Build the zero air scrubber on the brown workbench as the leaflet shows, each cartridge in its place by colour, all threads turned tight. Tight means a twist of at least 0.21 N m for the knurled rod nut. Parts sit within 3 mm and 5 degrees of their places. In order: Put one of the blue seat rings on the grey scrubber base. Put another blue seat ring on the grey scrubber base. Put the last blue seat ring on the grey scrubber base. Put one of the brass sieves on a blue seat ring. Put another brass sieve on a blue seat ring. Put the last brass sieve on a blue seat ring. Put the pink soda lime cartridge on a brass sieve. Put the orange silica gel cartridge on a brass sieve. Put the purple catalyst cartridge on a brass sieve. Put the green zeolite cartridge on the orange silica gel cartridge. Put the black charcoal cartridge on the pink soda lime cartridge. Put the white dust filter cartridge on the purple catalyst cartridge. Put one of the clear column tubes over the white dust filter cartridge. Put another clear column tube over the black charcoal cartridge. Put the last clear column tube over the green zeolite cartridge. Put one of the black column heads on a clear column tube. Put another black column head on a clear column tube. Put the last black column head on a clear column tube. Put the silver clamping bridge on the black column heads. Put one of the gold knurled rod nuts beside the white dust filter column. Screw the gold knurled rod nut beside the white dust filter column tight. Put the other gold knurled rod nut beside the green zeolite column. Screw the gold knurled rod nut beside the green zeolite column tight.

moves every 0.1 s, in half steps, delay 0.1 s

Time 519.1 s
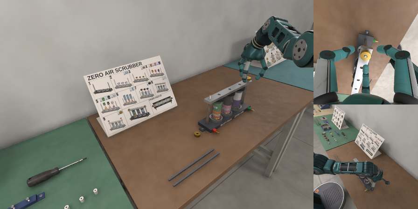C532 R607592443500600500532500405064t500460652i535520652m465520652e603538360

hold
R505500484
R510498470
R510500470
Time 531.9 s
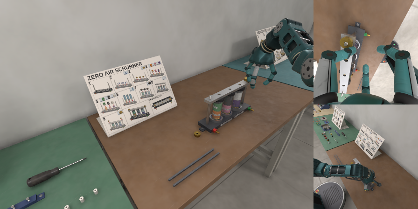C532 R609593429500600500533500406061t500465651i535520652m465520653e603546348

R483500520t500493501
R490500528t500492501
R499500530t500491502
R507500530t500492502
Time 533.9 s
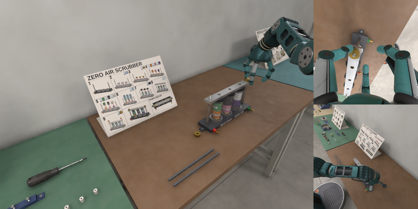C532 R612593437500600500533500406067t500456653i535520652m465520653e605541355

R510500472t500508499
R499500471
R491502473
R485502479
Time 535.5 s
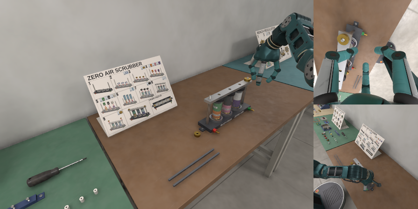C532 R612588426500600500547500412044t500470653i527516653m474515653e605546348

R490496532500454500500t500503500i498499500m503498500
R487500540498454501500t500504499i496498499m504498499
R485500541498454501500t500510497i488493495m512493495
R484498540501454502500t500501500i499499500m501499500
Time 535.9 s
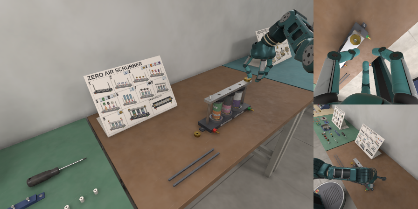C532 R610588433500600499572499430034t500475652i522513651m479512651e607540356

R485498537501454502500t500505499i494496498m507496498
R489508535500454500500t500494502i506504503m493504503
R490518530500454500500
R493524517500456500500
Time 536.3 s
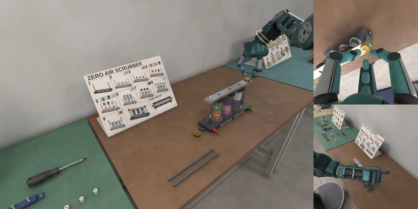C532 R607589441500600499591499459028t500476651i519511651m482511651e609529368

R498526505501458502500t500499501
R500518500501472502500
R501506497
R501502497500498500500
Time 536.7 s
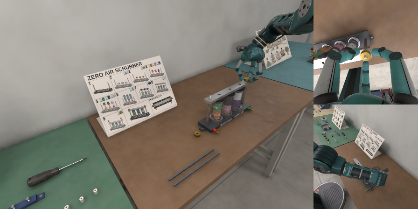C532 R607593443500600500599500483036t500474653i523513652m477513652e611514379

hold
hold
Rt500502500
Rt500505500i497498501m503498501
R499500498t500505500
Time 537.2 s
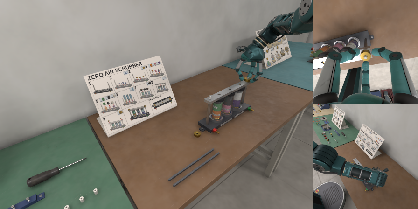C532 R607593443500600500599500484035t500474653i523513652m477513652e611514379

Rt500505500i496498500m504498500
Rt500505500i495497500m505497500
Rt500501500i495497500m505497500
Ri499499500m505497500
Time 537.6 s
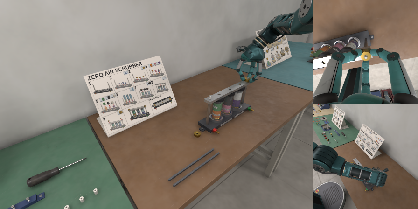C532 R606593442500600500599500484025t500480653i518511653m482510653e611514379

Rt500508496i490494495m509495495
Rt500519491i479488487m520488487
Rt500527485i469482477m530483477
Rt500528485i468481476m531482477
R500500500500518500500i468481476m530483478
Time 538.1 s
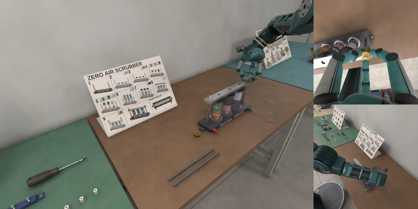C532 R607593442500600500599500484021t500481652i517510653m484509652e611515378

R500500500500542500500t500527485i468481476
R500500500500556500500
R500500500500564500500
R500500500500568500500
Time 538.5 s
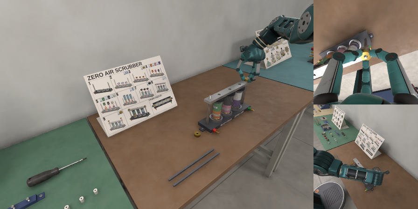C532 R607593442500600500588500453020t500482652i516509652m485509652e608528369

R500500500499568498500
R500500500499568498500
R500498500502570499500i470482478
R500498500502570499500
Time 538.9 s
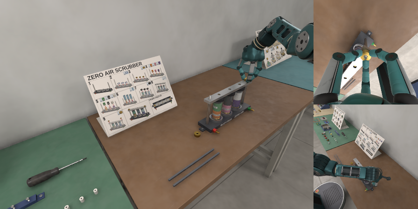C532 R607593442500600499559500419020t500482652i516509652m485509652e605535363

R500498500500570500500
R500498500500558500500
R501498502500532500500i470481478m529482478
Ri470481478m529482478
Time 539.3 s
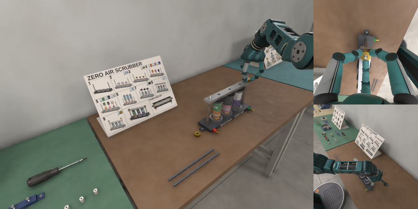C532 R606593442500600500511500401020t500482652i516509652m484509652e601539359

Ri470481478m529482478
Ri470481478m529482478
Rt500517492i481488488m519488488
Rt500503499i496498499m504498499
Rt500499500i501500500m499500500
Rt500499500i501501500m499500500
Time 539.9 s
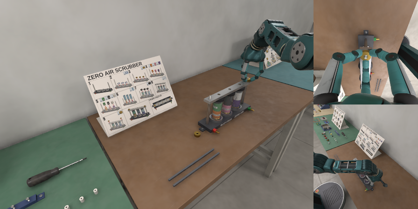C532 R606593442500600500509500400021t500481653i517510652m484509652e601539359

Rt500498499i501501499m499500499
Rt500498499i501501499m499501499
Rt500495500i505503500m496502499
R499500498i504502500m496503499
